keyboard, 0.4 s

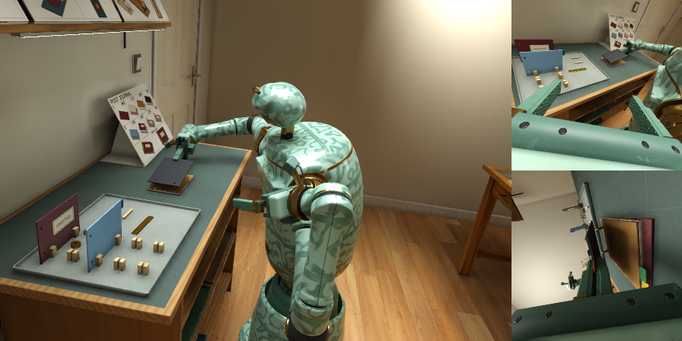R -252 561 1446, -12 23 -97, 4 97 22, 3. L 48 387 816, -63 32 71, 75 -1 66, 110. Base. Camera 632, 4 37 93, 99 -11 0

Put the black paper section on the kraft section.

R> a1 f4 s3 x3
